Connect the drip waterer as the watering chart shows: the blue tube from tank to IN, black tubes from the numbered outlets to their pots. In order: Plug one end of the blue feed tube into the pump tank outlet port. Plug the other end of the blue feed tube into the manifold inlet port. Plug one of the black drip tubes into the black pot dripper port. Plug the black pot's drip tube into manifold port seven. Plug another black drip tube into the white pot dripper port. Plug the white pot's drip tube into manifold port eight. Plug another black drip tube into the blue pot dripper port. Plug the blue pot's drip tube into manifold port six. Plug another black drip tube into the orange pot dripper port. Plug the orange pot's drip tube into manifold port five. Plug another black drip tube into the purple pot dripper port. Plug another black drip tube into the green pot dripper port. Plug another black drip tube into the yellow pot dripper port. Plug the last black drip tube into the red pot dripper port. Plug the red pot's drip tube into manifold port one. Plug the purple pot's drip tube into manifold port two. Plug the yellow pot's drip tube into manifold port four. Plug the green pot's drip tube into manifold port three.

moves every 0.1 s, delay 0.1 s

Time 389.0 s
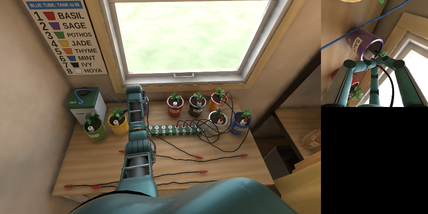C552 R471670397496565576501424565002t500495645i510506650m490506650e484625300 E460552

hold
hold
hold
hold
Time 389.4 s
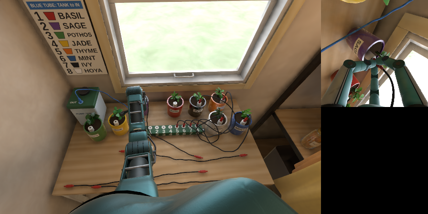C552 R471672397496564577501423564002t500495645i510506650m490506650e484626299 E460552

Rt500482507i502501500m498501500
R500506500i513508503m488507503
R500505500i515508504m486508504
R500503501t500486506i514508504m486508504
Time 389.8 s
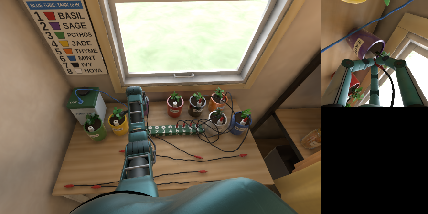C552 R471672397496565576501424565010t500490647i513507650m487507650e484626300 E460552

Rt500484507i503502501m497502501
R500504499t500482507i497498499m503498499
R501503496t500481508
R501502491t500480507
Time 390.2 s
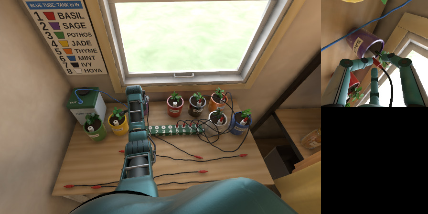C552 R471671397496565576501424565028t500486649i523513653m477513653e484625300 E460552

R501496487t500491503i498499500
R500488483t500505498
R501483479t500509497
R501479478
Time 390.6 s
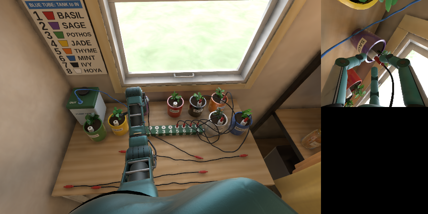C552 R472669391496566575501425566034t500470655i520511653m480511652e485629294 E460552

R500473475502501501500
R499468472504502504500
R498465475510506510500t500501500
R497464479514510517500
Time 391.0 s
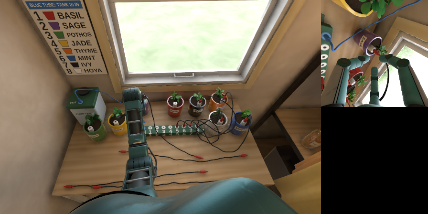C552 R472658380496563577504423564029t500477652i519511653m480511652e485635287 E460552

R497468479513513523500
R499474478508514526500
R501483476502515527500
R503492475497514527500
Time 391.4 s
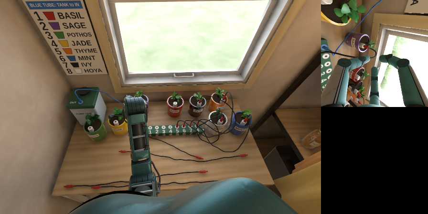C552 R471644372494548587537420547028t500478652i519511653m480511652e488641277 E460552

R504500474492513526500
R506506474488513525500
R506510475485513524500
R506514475483512523500
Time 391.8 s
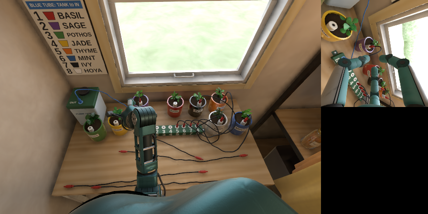C552 R472643360492555583572446542028t500478652i519511653m480511652e492644269 E460552

R505517476481511522500
R505520476478511521500
R504522476477510520500
R504524477476509519500
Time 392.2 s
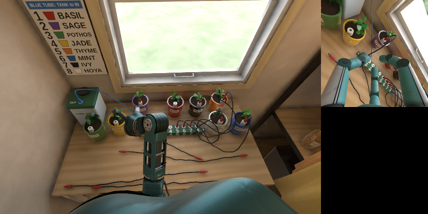C552 R474651350485572568591484538028t500478652i519511653m480511652e495646264 E460552

R503525478475508519500
R502527479474506518500
R500529480474505518500
R497530482474503518500
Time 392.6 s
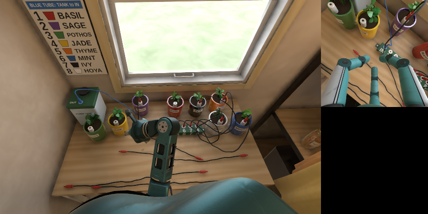C552 R475661339469586541594521526028t500478652i519511653m480511652e498646262 E460552

R493532485476501518500
R490534490479500518500
R486536497483500517500
R483536503487500515500
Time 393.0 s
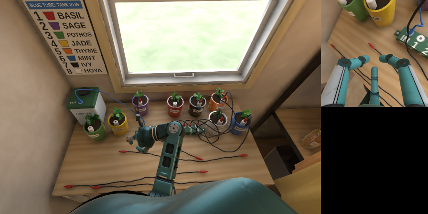C552 R472675332447584512585552510028t500478652i519511653m480511652e500646264 E460552

R483534507492501512500
R485530510495503509500
R489526509497503505500
R492522506498503502500
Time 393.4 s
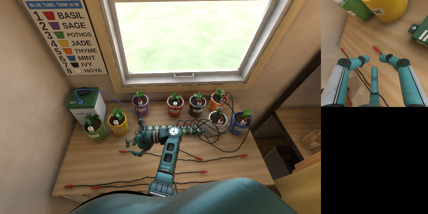C552 R465689334432573502573568501028t500478652i519511653m480511652e501643271 E460552

R495517503
R497512501
R499507499
hold
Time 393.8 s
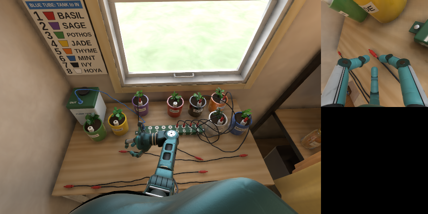C552 R462696336431572502572569498028t500478652i519511653m480511652e501642275 E460552

hold
hold
hold
R492504500
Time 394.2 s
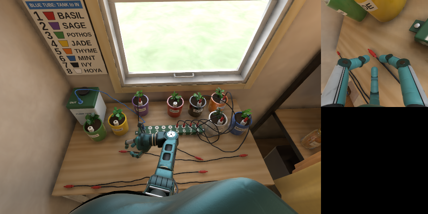C552 R462697336431572502572569498028t500478652i519511653m480511652e501642275 E460552

R484508500
R479510499
R481510499
R484511499
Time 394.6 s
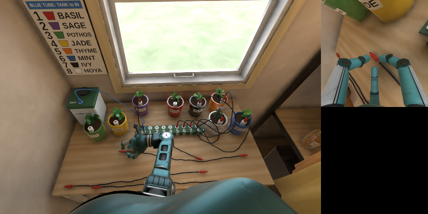C552 R455700336431572502572569498028t500478652i519511653m480511652e499642275 E460552

R488510500
R492509501
R495506501
R498506499
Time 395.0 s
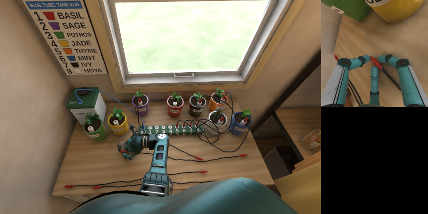C552 R451703336431572502572569498026t500478652i517510652m482510651e497641278 E460552

R498505499499500500500i503502501m498501502
hold
Ri504502502m497502502
hold
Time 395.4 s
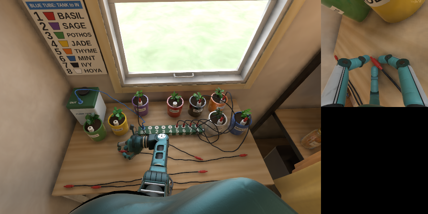C552 R451703336430572502572570498025t500478652i517510651m483510651e497640279 E460552

Rt500503500i501501502m499501502
Rt500505500i499499502m502499502
Rt500505500i498499501m502499501
Rt500505500i497498501m503498501
Rt500505500i497499501m503498501
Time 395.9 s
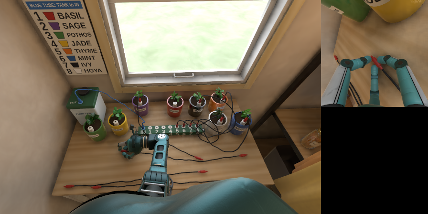C552 R451704336430572502572570498017t500483653i514508651m486508652e497640279 E460552

Rt500505500i502501501m498501501
Rt500505500
Rt500507496i491495495m509495495
Rt500516489i477487485m523487485
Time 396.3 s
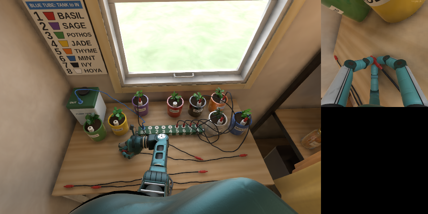C552 R451704336430572502572570498011t500489652i513508651m487507651e497640279 E460552

Rt500525481i466480472m534480471
Rt500523483i463479466m537479466
Rt500518487
Rt500514491i464479466
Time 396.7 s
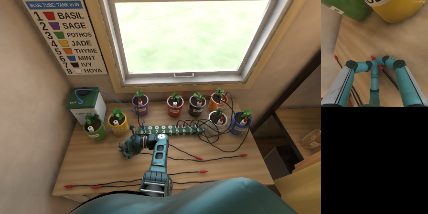C552 R450704336430572502571570498000t500500644i511506650m490506650e497640279 E460552

Rt500512492i463480465m536480466
Ri463480465m536480466
Rt500497500
Rt500492500
Rt500489500
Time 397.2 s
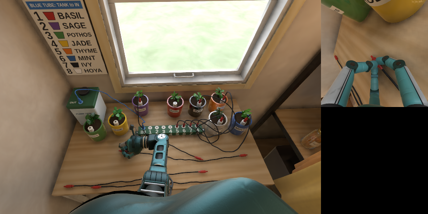C552 R450704336430572502572570498000t500499644i511506650m490506650e497640279 E460552

Rt500496500
Rt500502500
Rt500505500
hold
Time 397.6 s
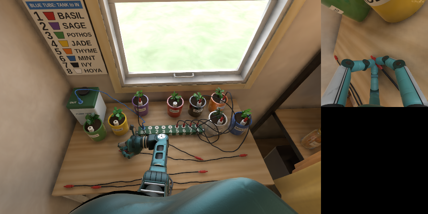C552 R450704336430572502572570498003t500494644i510506650m490506650e497640279 E460552

hold
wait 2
R500501499e500497501
R500494499e500490501
R500485499e500482501
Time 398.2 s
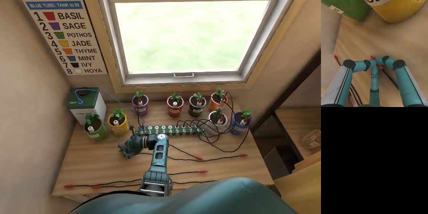C552 R451704336431572502572569497002t500495645i510506650m490506650e497641278 E460552

R500478500e500478501
R500479499e500478501
R500485499e500484501
R500493500
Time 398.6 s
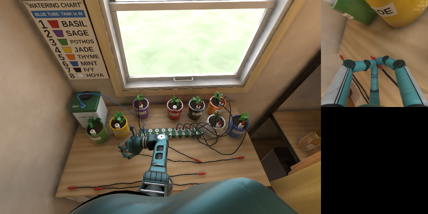C552 R451705336431572502572569497002t500495645i510506650m490506650e497641279 E460552

hold
hold
hold
hold
R499495498500499501500
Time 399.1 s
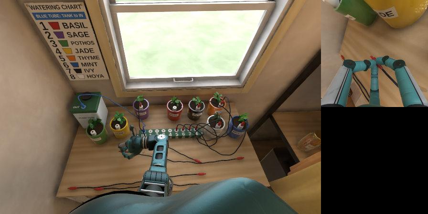C552 R451705335431572502572569497002t500495645i510506650m490506650e497640278 E460552

R498490495500498502500
R493483484500494505500
R488477472501490508500
R480473461503485508500
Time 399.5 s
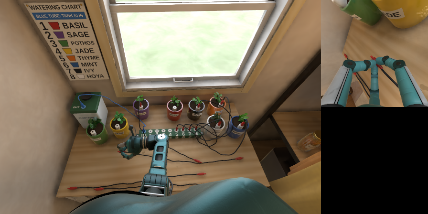C552 R449701332428569499569572500002t500495645i510506650m490506650e497642275 E460552

R473472455506480506500
R468476453510476501500
R465481455513475497500
R464485460517476495500
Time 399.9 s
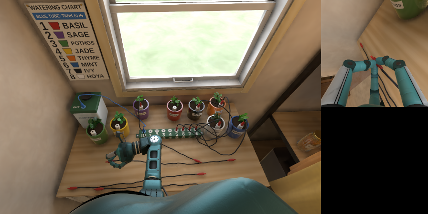C552 R439690315426565485561575524002t500495645i510506650m490506650e493646265 E460552

R464487465521477495500
R466485474525478496500
R468482482527480497500
R469478491529482498500
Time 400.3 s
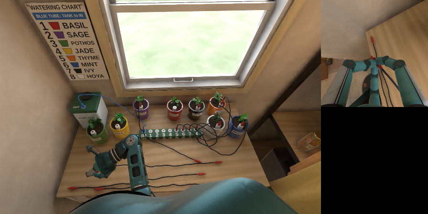C552 R425684300437576483552557563002t500495645i510506650m490506650e489647257 E460552

R470476499530485499500
R472474507531487499500
R474473514531489499500
R476474522531492497500
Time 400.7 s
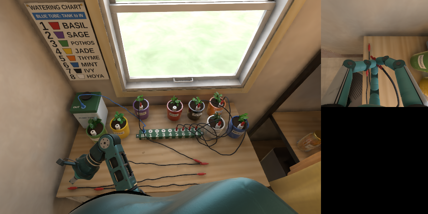C552 R412674299442581504536521591002t500495645i510506650m490506650e484647257 E460552

R480477528531494496500
R484481534531496493500
R489486539530497490500
R493492544528498486500
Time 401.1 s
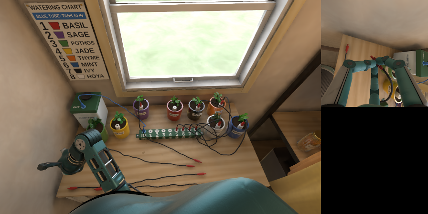C552 R404665311445576535526476594002t500495645i510506650m490506650e477645261 E460552

R498498547525499483500
R504503549522499480500
R509507549519498477500
R513511545515497475500
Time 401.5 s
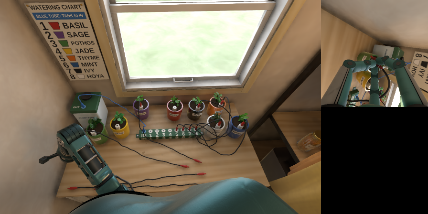C552 R403663331460569560513439578002t500495645i510506650m490506650e469641267 E460552

R515514540510497476500
R514518531506498481500
R512520522504499486500
R507520510
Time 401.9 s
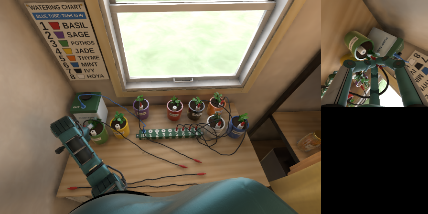C552 R409668349479568570488427567002t500495645i510506650m490506650e462636274 E460552

R503517502
R501510498
hold
hold
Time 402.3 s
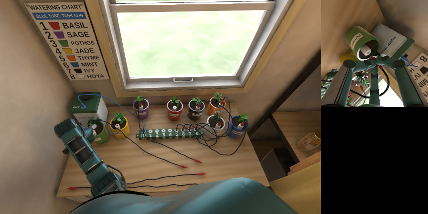C552 R411675351484568572483427566002t500495645i510506650m490506650e462636274 E460552

hold
hold
R500504501502500500500
R500507501503499500500
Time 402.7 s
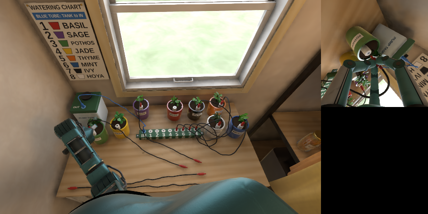C552 R411675351484568571483427566002t500495645i510506650m490506650e462636274 E460552

R500509500503499500500
R499509500
R499509500
R500508500
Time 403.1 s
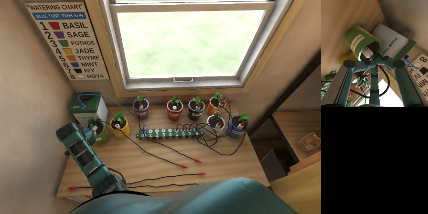C552 R410678351483565574483424563002t500495645i510506650m490506650e463637273 E460552

R500506499
hold
hold
R500503500
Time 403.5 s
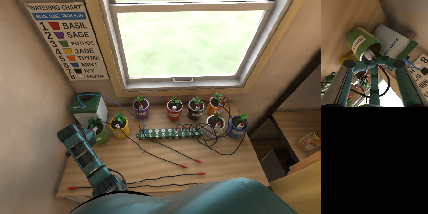C552 R410680352483565574483424563002t500495645i510506650m490506650e462637273 E460552

hold
hold
R500506500
R500510500
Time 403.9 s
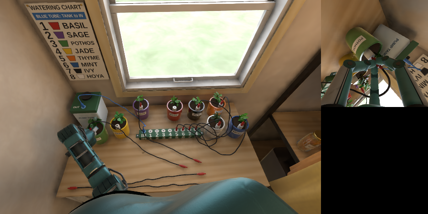C552 R410680352483565574483424563002t500495645i510506650m490506650e463637273 E460552

R500513499
R500514499
hold
R500509500
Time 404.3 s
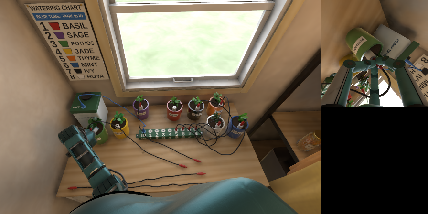C552 R410682352482564575484423562002t500495645i510506650m490506650e462637273 E460552

hold
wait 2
R500508500i479488486m521488486
R500507499i499500500m501500500
R500505500t500499500i501500500m499500500
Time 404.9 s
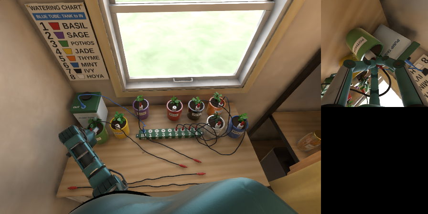C552 R410682352482564575484423562002t500495645i510506650m490506650e462637273 E460552

R500503500498500499500t500498500i501501500m499501500
Rt500497501i502501500m498501500
R500499501t500496501i502501500m498501500
R501497498t500498500i503502500m497502500
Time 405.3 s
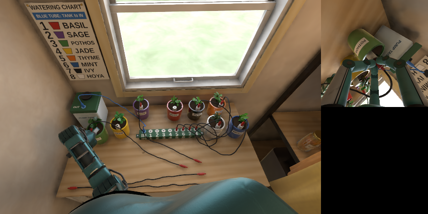C552 R411682351483565574483424563006t500494645i512507650m488507651e463637272 E460552

R502495493i503502500
R503493487t500499500
R504488483t500493504i503502501m496502501
R505482479t500490506i503502502
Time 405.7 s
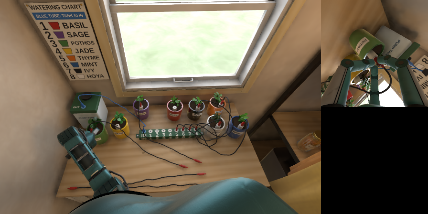C552 R411680348483566574483425563012t500492645i515509650m486508651e464638270 E460552

R505477476t500490506i503502502m496502502
R503473470501501504500t500493503
R500470465502502510500t500496502i502501501m498501501
R496476462500504518500t500497501
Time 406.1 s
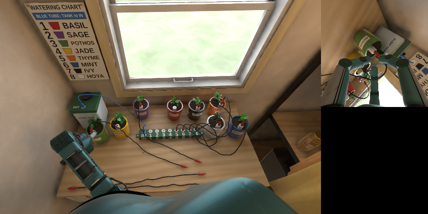C552 R413671338482565574485424563024t500481651i518510652m482510652e467641264 E460552

R492485464496507526500
R490494469490509529500
R491501473486509528500
R492505477483510526500
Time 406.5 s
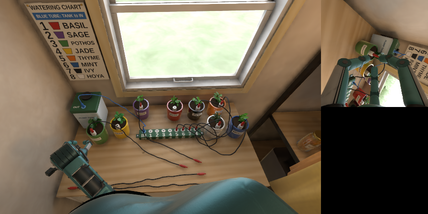C552 R410664323468561573515428567028t500478652i519511653m481511653e476646256 E460552

R492508479480511524500
R493509481478511522500
R494511482476510520500
R495512483475511519500
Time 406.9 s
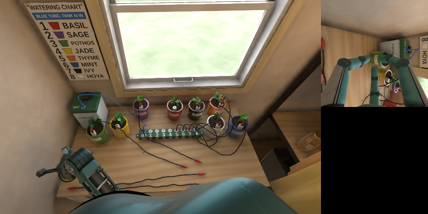C552 R406667313457566561548459578028t500478652i519511653m481511653e483648250 E460552

R495512484475511517500
R496514485474511516500
R497514486473511515500
R498516486472512514500
